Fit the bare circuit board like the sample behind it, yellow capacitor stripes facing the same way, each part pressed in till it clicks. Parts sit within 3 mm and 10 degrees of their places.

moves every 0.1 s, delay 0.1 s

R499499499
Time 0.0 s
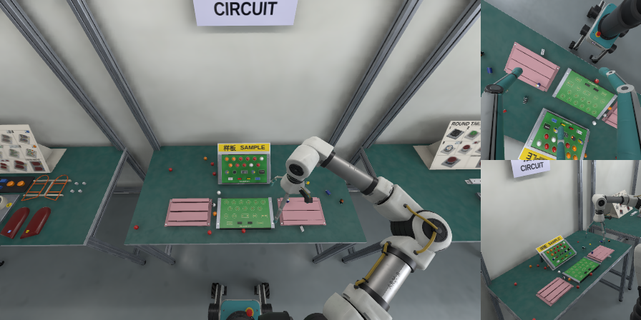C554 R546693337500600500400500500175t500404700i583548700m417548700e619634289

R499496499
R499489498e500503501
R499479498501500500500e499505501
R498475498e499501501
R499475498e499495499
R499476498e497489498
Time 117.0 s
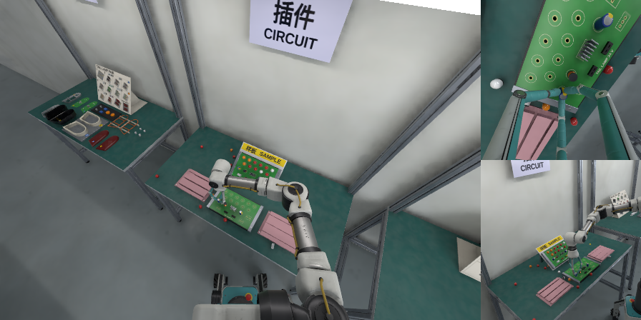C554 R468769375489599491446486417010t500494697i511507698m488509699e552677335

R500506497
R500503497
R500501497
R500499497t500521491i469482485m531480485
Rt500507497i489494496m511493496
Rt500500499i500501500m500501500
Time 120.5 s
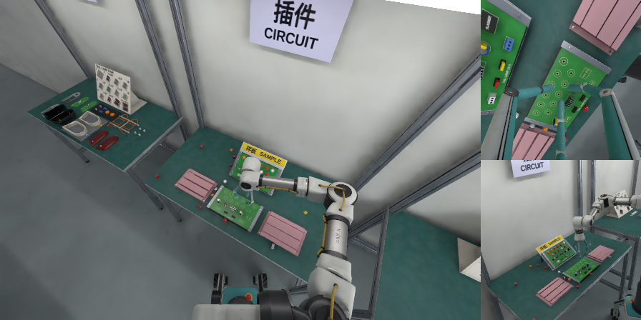C554 R508753367492600494448491415033t500476699i520512700m480511700e592665325

R564501489e546497469
R564502489501499498500e544497467
R564502489501499498500e542497465
R564503489501499498500e540498463
R564503489501498498500e538498461
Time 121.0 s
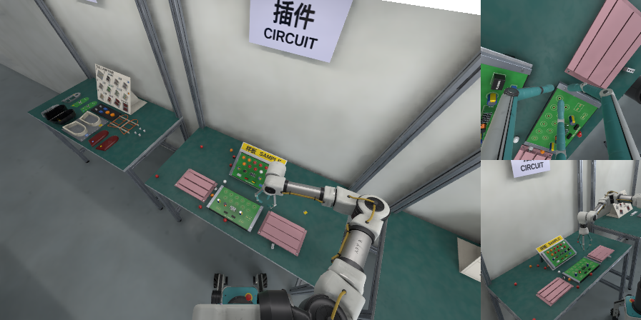C554 R537755363494600496449493414033t500476699i520512700m480511700e612663311

R564505489501498498500e535497461
R564505489502499497500
R564506489502499497500
R564507489
R562509489501498498500
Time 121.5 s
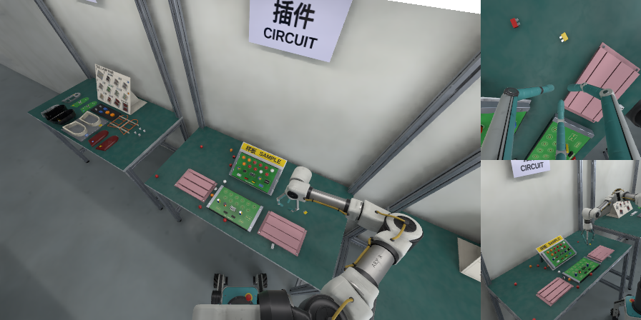C554 R565757359497600498451497413033t500476699i520512700m480511700e627662294

R559511490501499498500
R552513491501499498500
R543514493501499498500e511499477
R528516495
R515516497
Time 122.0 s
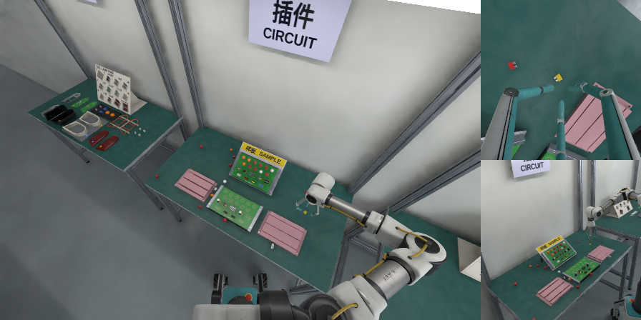C554 R590762355499600499452499412033t500476699i520512700m480511700e635662280

R505512498
hold
hold
R499499499
hold
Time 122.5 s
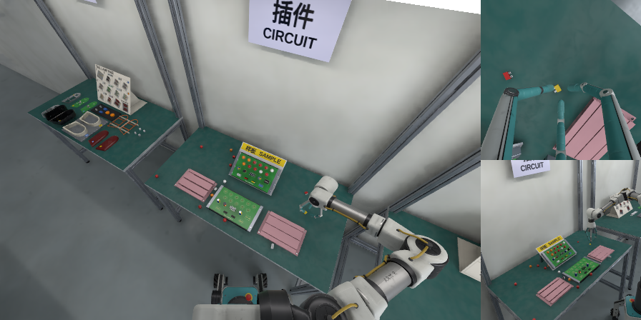C554 R595767355500600500453500412033t500476699i520512700m480511700e635663279

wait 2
R499507499501499500500
R499515500
R499519500501499500500
R500517500
R500513499
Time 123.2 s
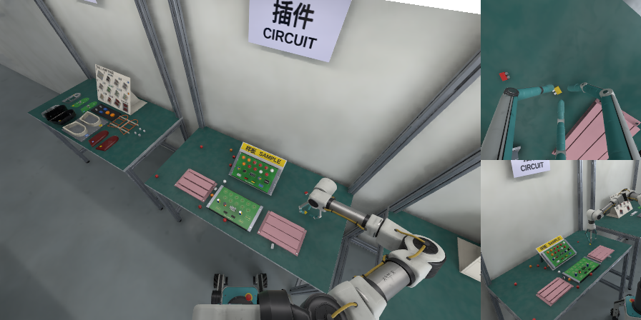C554 R594772355500600500454500411033t500476699i520512700m480511700e635664279

R499510499
R499505499
R499502500
R499500499
hold
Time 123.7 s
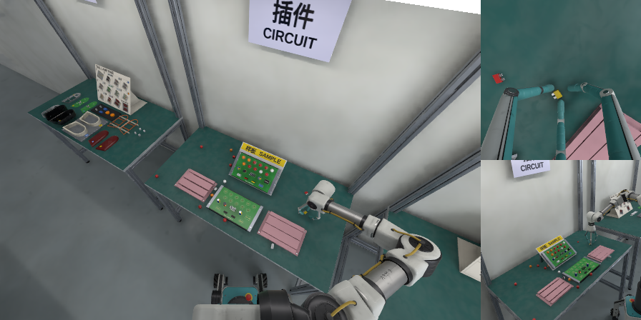C554 R595776355500600500454500411033t500476699i520512699m480511700e634666280

hold
Rt500505500i496497500m504498500
hold
Rm504498500
Rt500504500i496498500m504497500
Rt500504500i496498500m504497500
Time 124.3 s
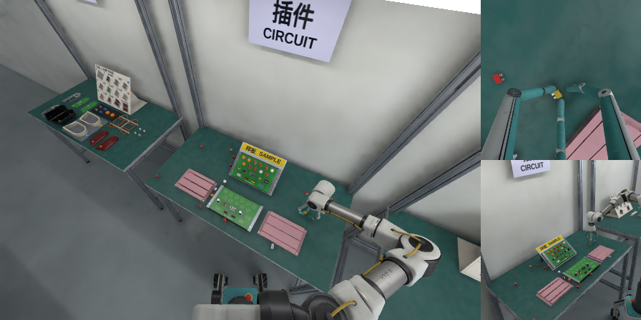C554 R595776355500600500454500411025t500481699i517510699m484509699e634666280

Rt500504500i496498500m504497500
Rt500499500i496498500m500499500
Rt500499500i496498500
Ri496498500
Ri496498500
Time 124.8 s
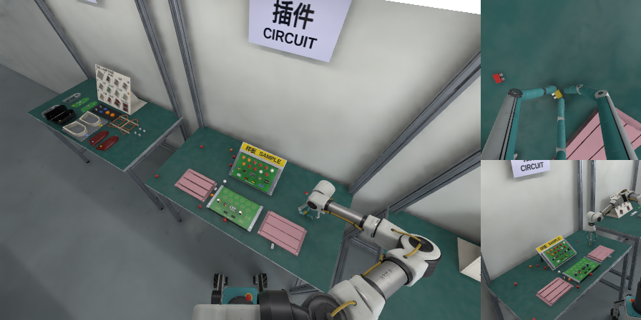C554 R595776355500600501454500411019t500483700i511507699m485509700e634666280

Ri496498500
Ri496498500
Ri496498500
Ri496497500
Ri496497500
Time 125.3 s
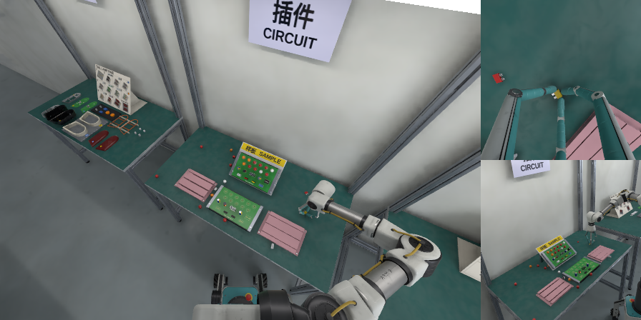C554 R595776355500600501454500411014t500483700i505504699m485509699e634666280

Rt500504499i497498499m504497499
Rt500508498i494496497m509494497
hold
Rt500507498i494496497m509494497
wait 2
R499491499i495497498
R497483498
R485474494500502500500
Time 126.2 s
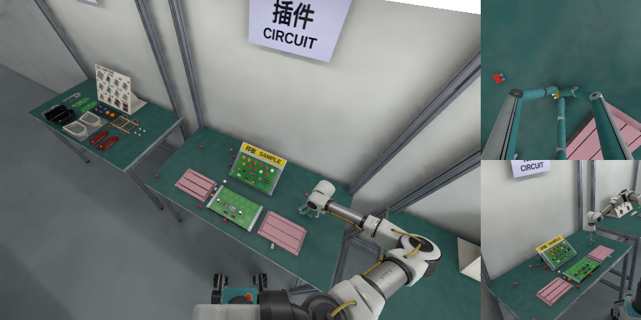C554 R595776355500600501454500411005t500487698i500500697m489507699e634666280

R469471489500504500500t500503499m504496498
R453473484500505500500e498493506
R443478481500506500500t500504499
R437483479499506500500
R436486478499506500500
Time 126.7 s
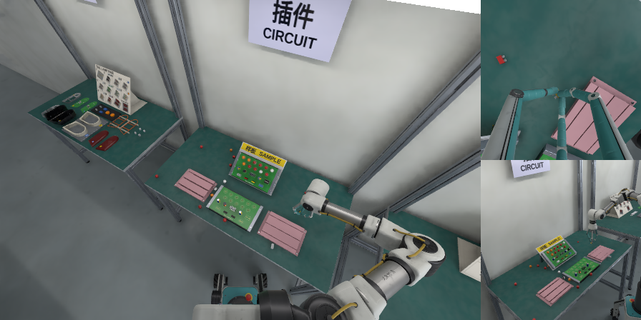C554 R581765351500600501449501414005t500487698i498499697m492508698e634663281

R435489478499506500500m504495498
R435491478500507501500
R435493478500507501500i498499499e480506530
R435494478500507501500e475506534
R434495482500506501500
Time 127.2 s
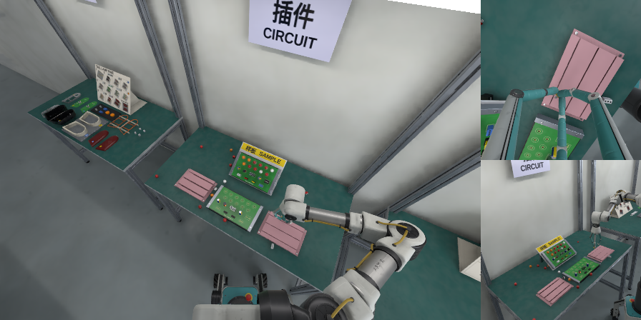C554 R553760341500600501440501420005t500487698i498499697m492508698e627666293

R433497486499506501500
R434500487499506501500
R436502485499506501500
R445505481500505501500
R456508479500505501500
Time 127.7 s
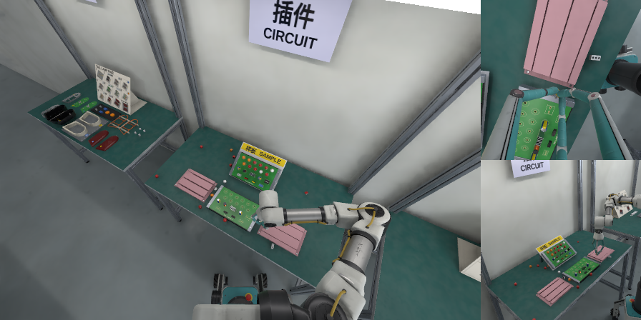C554 R524760334499600500433499426005t500487698i498498697m492508698e611671310

R471511481
R483514485500502500500e489510506
R493510491
hold
hold
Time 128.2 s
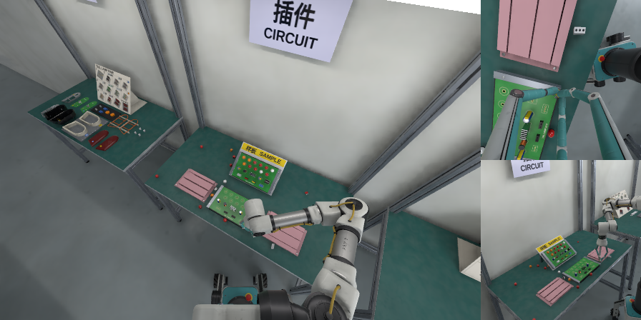C554 R512765327499600500430499429005t500487698i498498697m492508698e602676317

hold
hold
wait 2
R499504500500501500500
R499510500
R499513500
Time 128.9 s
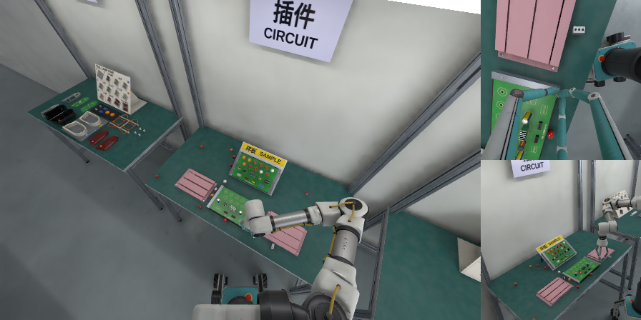C554 R512765327499600500430499429005t500487698i498498697m492508698e602677317

R499512500
R499507500
hold
hold
hold
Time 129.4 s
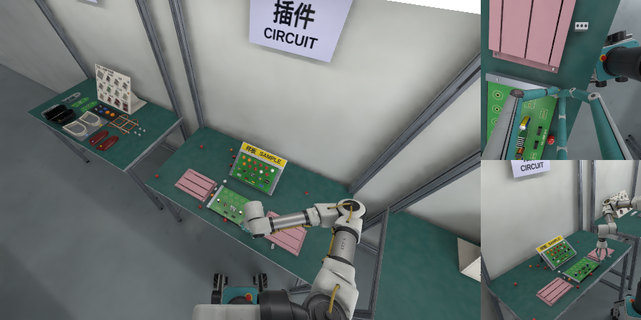C554 R512770328499600500429499429005t500487698i498498696m492508698e602679317

Rt500501500i504503501m500497500
Rt500494501i515509503m493500501
Rt500490501i521513503m488503501
Rt500488502i521512503m488504502
Ri510506501m493504501
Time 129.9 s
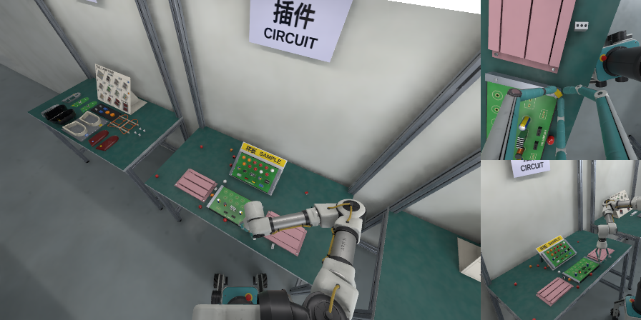C554 R512770328499600500429499430024t500480699i514508699m484509699e602679316

Rt500498500
hold
hold
Rm501500500
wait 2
R499497499
R499494499
R499490499
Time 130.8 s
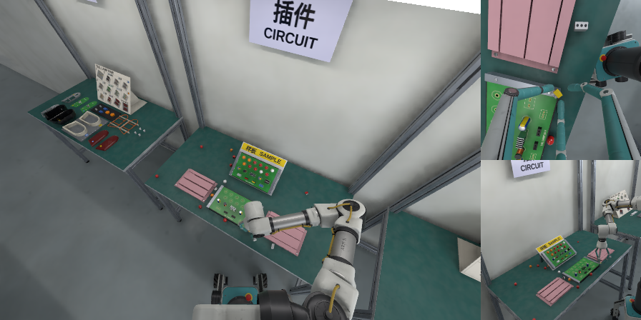C554 R512770328499600500429499429034t500476699i520512700m480512700e602679316

R499486499
R499484499
R499485499
R499490499
hold
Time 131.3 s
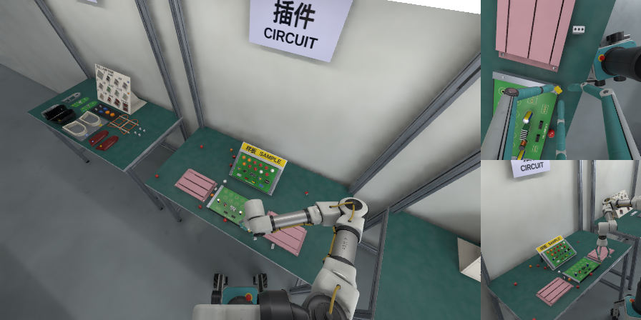C554 R512764327499600500429499430034t500476699i520512700m480512700e602677317

hold
hold
hold
B495506506
B487516516
R497498498 B478528527
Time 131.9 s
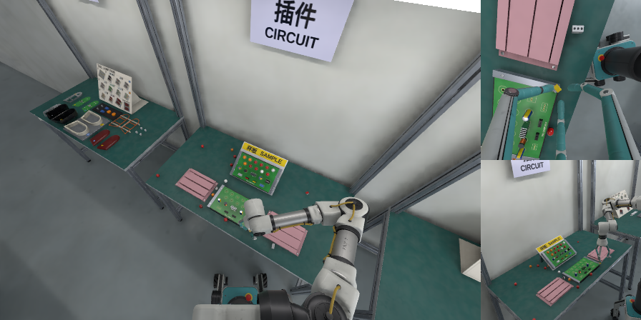C554 R511764327498600500429499430034t500476699i520512700m480512700e601676316

B470537536
R494498499 B464544543
B461547547
B461546547
B463542544
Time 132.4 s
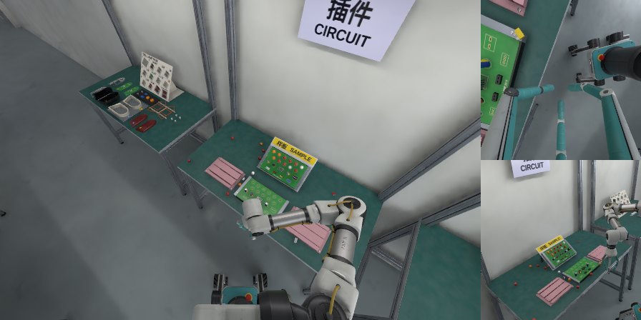C554 R510763327499600500429499429034t500476699i520512700m480512700e604676318

B469536538
B476527529
B485517518
hold
hold
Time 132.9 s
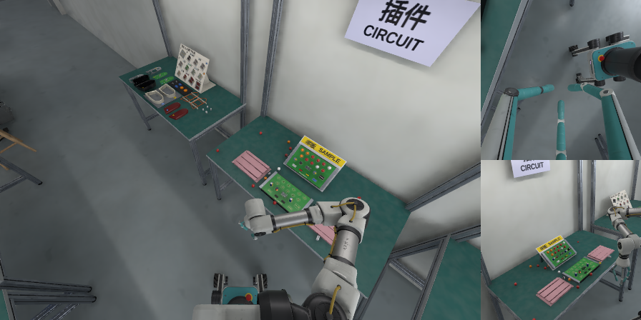C554 R515763328499600500429500430034t500476699i520512700m480512700e607676317

hold
hold
hold
hold
hold
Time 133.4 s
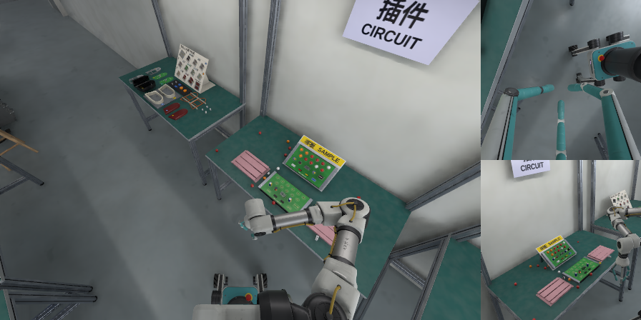C554 R512764328498600500429499430034t500476699i520512700m480512700e603676316

hold
hold
hold
R498487502503498500500t500503500i497498500m502498500
R497475507506497500500t500504499i495497498m505497498
R495467522510494499500t500502500i498499500m502499500
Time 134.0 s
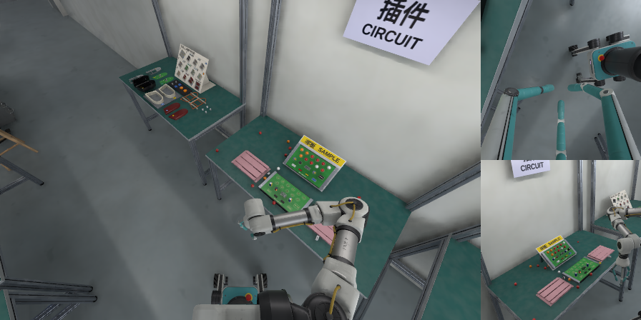C554 R512763328499600501429500429033t500477699i520512700m480512700e602676317

R494467537513492499500t500502499i497498499m504498499
R496471550515491498500t500506499i493496498m507496498
R502475556516491498500t500501500i498499500m501499500
R513480557517491497500t500498501i503502501m497502501
R525485554519490497500i505503502e521490486
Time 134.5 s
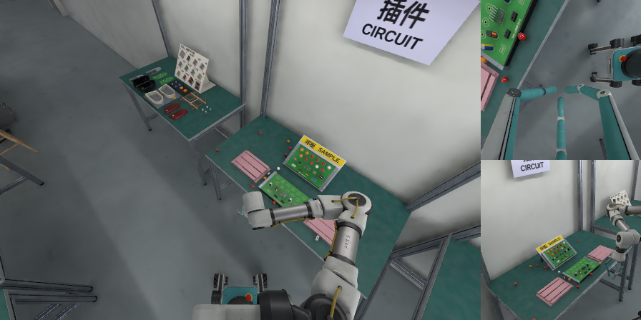C554 R511750345499598519438515423017t500483698i512507698m488507698e602668319

R536490551519489496500
R543494546519489496500
R548498542518490495500
R553501536518491495500
R557503530517492495500
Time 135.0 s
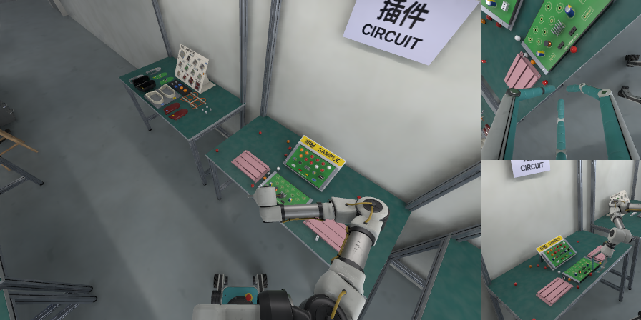C554 R527745370499589545452539421027t500480699i517510700m483510699e613666311

R561505524516493495500
R564506517515493494500
R565508511515494494500e536503446
R566508503514494495500e533500443
R566509497514495495500
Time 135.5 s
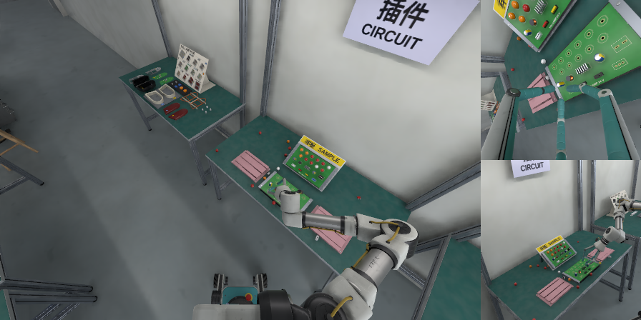C554 R553747382500577564465560428027t500480699i517510700m483510699e629668291

R566510489513495495500
R564512481513495494500
R561513472514495493500
R555515464515495493500
R545519454516494492500
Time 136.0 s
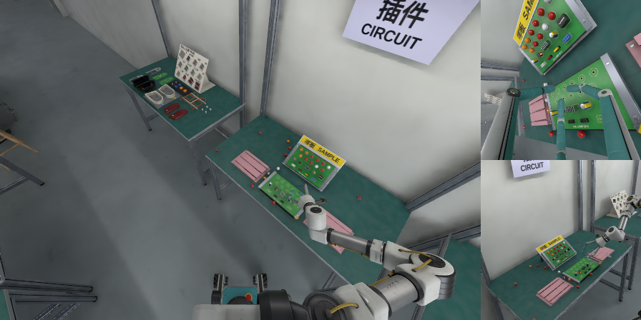C554 R582751378500562578476576440027t500479699i517510700m483510699e640667264

R532522447516494491500
R508522441514495492500
R485518441512496494500
R468516444510496495500
R461515449509497495500
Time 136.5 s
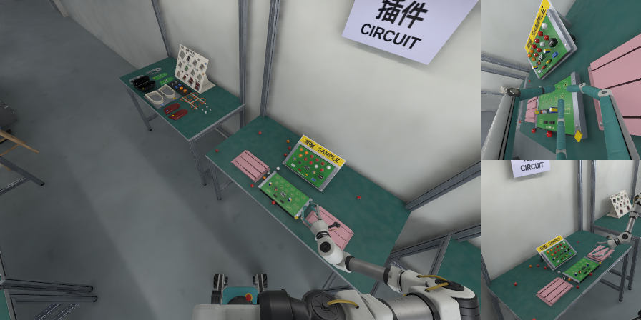C554 R593759357501544590489589457027t500479699i517510700m483510699e642666250

R462517457509498495500
R466518466510498495500
R476517482509498495500
R485515495507499496500
R493509502
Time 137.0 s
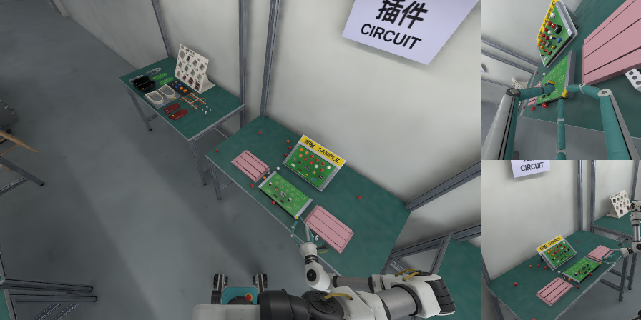C554 R579766340500531595498595469027t500479699i517510700m483510699e639680257

hold
hold
R499499499
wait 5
R498498500
hold
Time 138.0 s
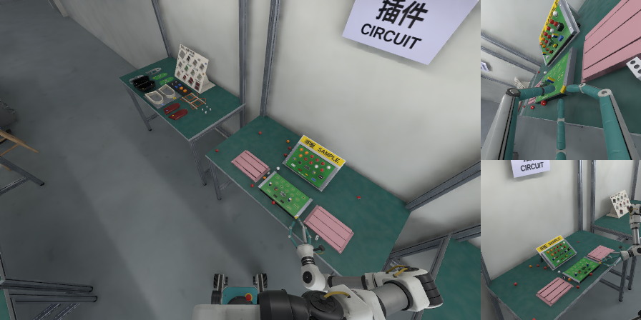C554 R577769340500528596499596472027t500479699i517510700m483510699e637684260

hold
hold
R500498503495495499500
R502498506490491499500
R504497509487488498500
R504498509487488499500
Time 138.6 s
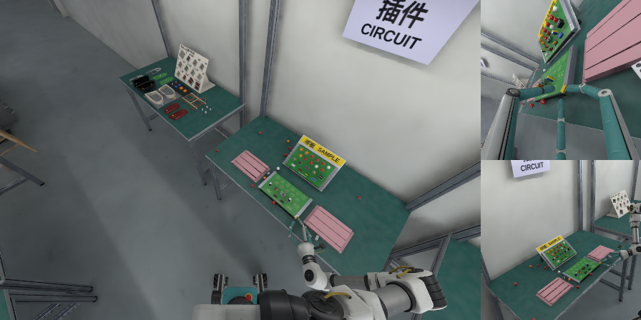C554 R577769341496532595502595468027t500479699i517510700m483510699e639680258

R502499510491492499500
R501500510
R499501509
R499501507
R498500504
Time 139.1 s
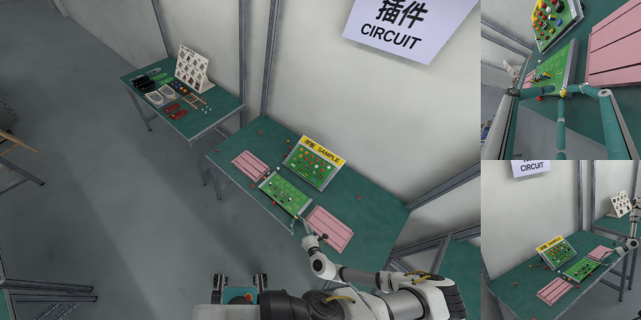C554 R578770346487544589507590457027t500479699i517510700m483510699e641673254

hold
hold
hold
Rt500502500i497498500m502499500
Rt500505500i496497500m504497500
Ri496497500
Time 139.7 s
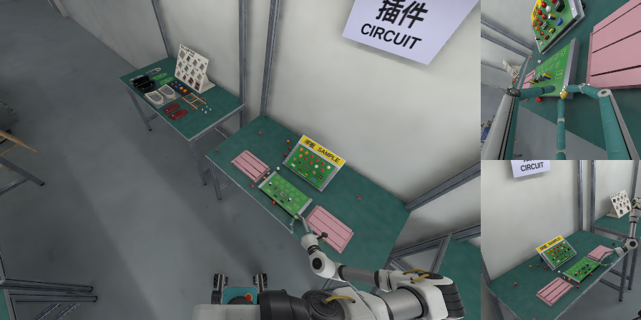C554 R578770347487544589507590457025t500481699i516509700m484510699e641673255

Rt500505500i499500500m504497500
Rt500505500i500500499m500501500
Rt500505500m499501500
Rt500505500m499501500
Rt500505500
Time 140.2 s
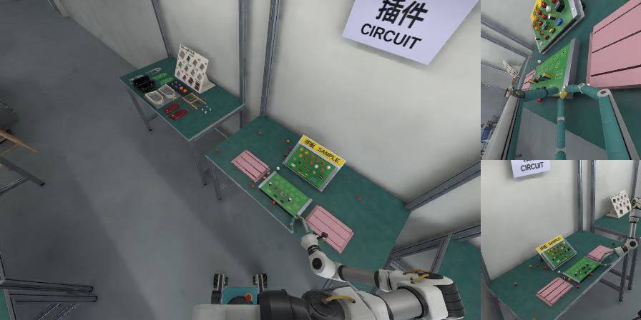C554 R578770347487544589507590457018t500489699i516509699m485509700e641673255

Rt500505500
Rt500505500i500501500
Rt500501500m501500500
Rt500503499i494497499m506496498
Rt500506496i488493496m512493495
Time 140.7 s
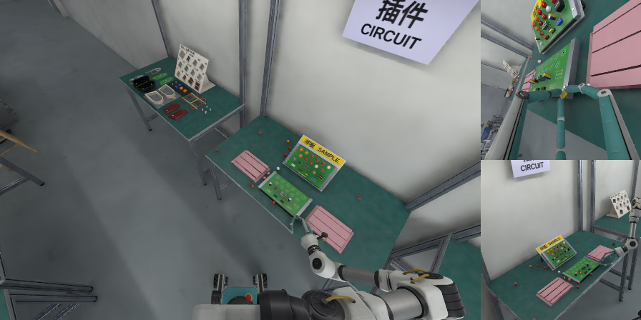C554 R578770347487544589507590457014t500495699i516509699m485509700e641673255

Rt500511495i483490494m518490493
hold
Ri483491493
hold
Ri482492493m515494494
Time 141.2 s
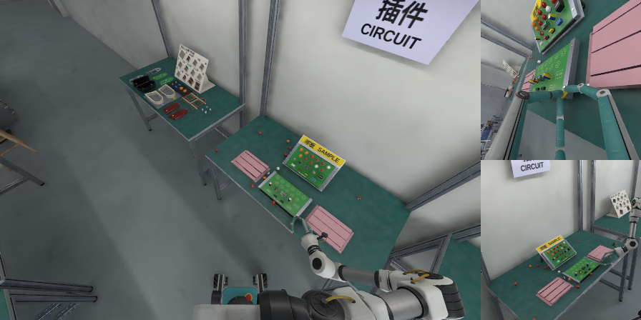C554 R578770347487544589507590457007t500499697i515507699m488505698e641673255

hold
Rm516495495
hold
hold
R499491500
R501484502498500501500
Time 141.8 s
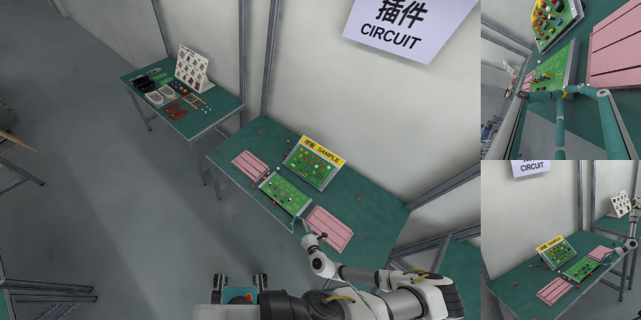C554 R578770347487544589507590457007t500499697i515507699m488505698e641673255

R511480512493501504500
R523482523487502507500t500506498m517495494
R529485528482503510500
R529487525480504511500
R519488514481504511500
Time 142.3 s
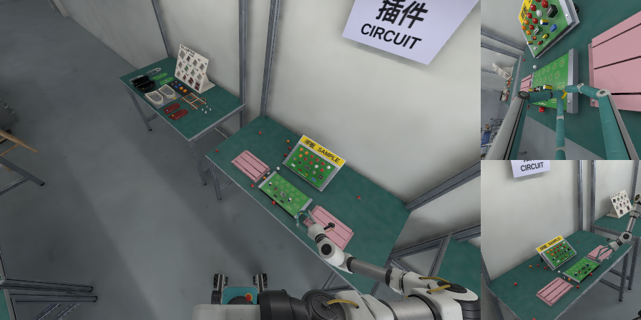C554 R585765354485556581498582443007t500499697i514507699m488505699e643665248

R510489505482504510500i482493494
R503491497483505509500
R500492493483505508500
R499494489482506508500
R497495485481506508500i481494493m518495493
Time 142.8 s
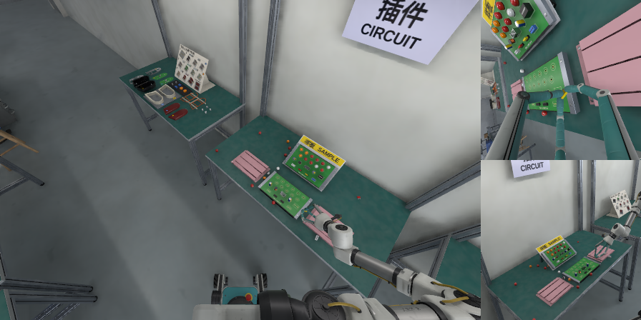C554 R589762355480574565482562424007t500499697i514507699m488505699e643660243

R495497481480507508500
R493498479479507507500t500505498
R495498481478507507500m518496493
R500498488478507506500
R505498495478508506500
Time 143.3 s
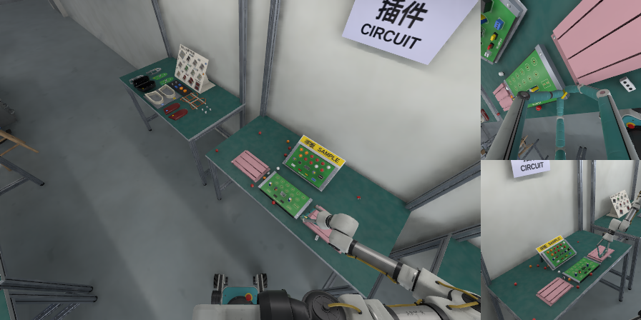C554 R588762346476587542468534412007t500499697i514508699m488505698e644658242

R508498499478508505500
R509499501478508505500
R510499501478508505500
R510500500478508504500
R509500501478509503500e495505533
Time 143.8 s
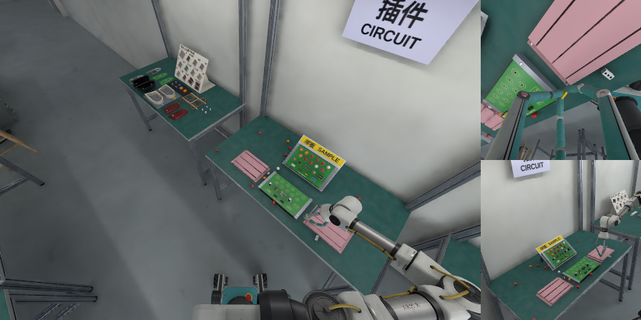C554 R592763344472595516455501411007t500500697i514508699m488505698e643660251

R509502501478509502500e493505536
R509502502478508502500e491507538
R509504501478508501500
R508505501478508501500t500504499
R506507501479508500500
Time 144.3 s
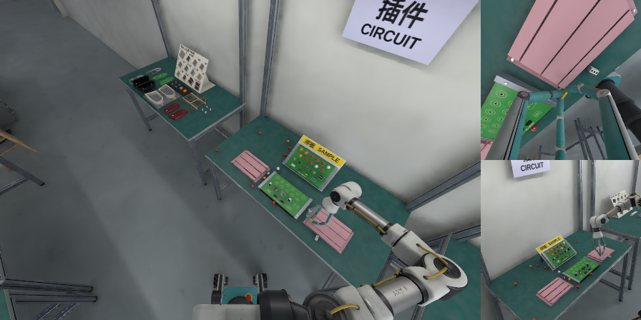C554 R596764343468594488445471422007t500500697i514508699m488505698e640663266

R504509501481507500500
R501509501485505499500m519496493
R500506500
Rt500502499i483495494m517497494
Rt500499500i486497495m513499496
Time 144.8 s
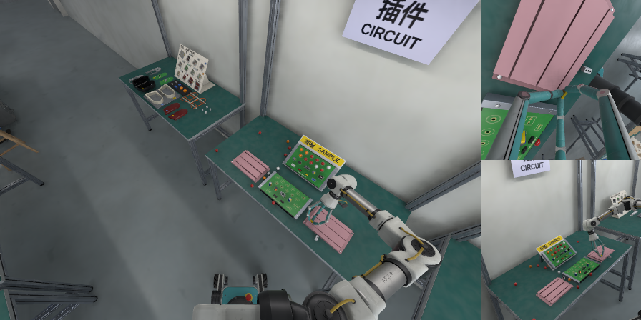C554 R598768342466589469439454435007t500499697i514507699m488505698e634668279

Ri485496495
hold
Rt500501500
hold
hold
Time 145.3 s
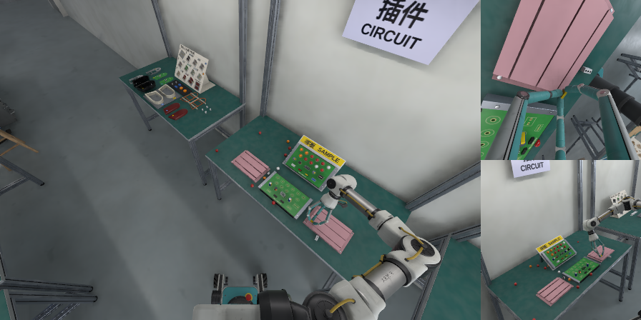C554 R598768342467589469439455435008t500498698i514508699m488505698e634668280

R499502499
R499505498
R499507498499500500500
R499507498
R499505499
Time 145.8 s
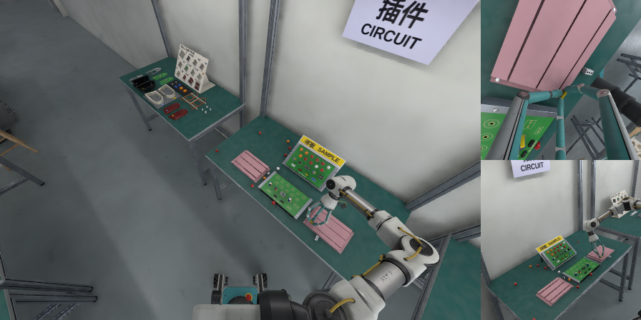C554 R598770342467589469439454436008t500498698i514508699m488505698e634669280

R499504499
R499503499
R499503499
hold
Rt500503499i483495494m515498495
